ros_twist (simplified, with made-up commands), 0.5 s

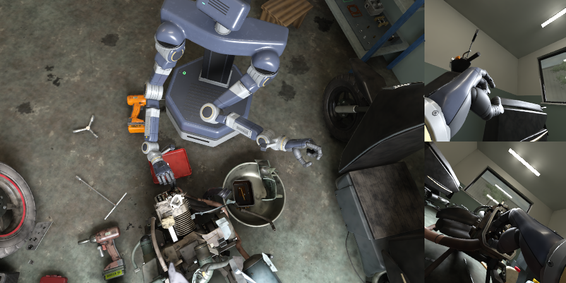R 602 -50 286, 69 58 -43, 28 33 90, 15, tips 14 32 124, 24 62 126, 7 62 125, -10 40 66, -21 39 59. L 453 483 677, 66 75 4, 41 -31 -86, 12, tips 18 -28 106, 17 -66 108, 6 -43 74, -10 -40 66, -22 -39 60. Base. Camera 881 62 1641, -38 1 -92, -24 97 11

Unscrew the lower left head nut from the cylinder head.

right_twist: {linear: {x: -0.001, y: 0.002, z: 0.000}, angular: {x: 1.09, y: 0.91, z: -0.67}}
right_gripper: {position: 0.015}
right_thumb: {thumb_x: 0.000, thumb_y: 0.000, thumb_z: 0.000}
right_index: {index_x: 0.000, index_y: 0.000, index_z: 0.000}
right_middle: {middle_x: 0.000, middle_y: 0.000, middle_z: 0.000}
right_ring: {ring_x: 0.000, ring_y: 0.000, ring_z: 0.000}
right_little: {little_x: 0.000, little_y: 0.000, little_z: 0.000}
left_twist: {linear: {x: 0.000, y: 0.000, z: 0.000}, angular: {x: 0.00, y: 0.00, z: 0.00}}
left_gripper: {position: 0.013}
left_thumb: {thumb_x: 0.000, thumb_y: 0.000, thumb_z: 0.000}
left_index: {index_x: 0.000, index_y: 0.000, index_z: 0.000}
left_middle: {middle_x: 0.000, middle_y: 0.000, middle_z: 0.000}
left_ring: {ring_x: 0.000, ring_y: 0.000, ring_z: 0.000}
left_little: {little_x: 0.000, little_y: 0.000, little_z: 0.000}
cmd_vel: {linear: {x: 0.000, y: 0.000}, angular: {z: 0.000}}
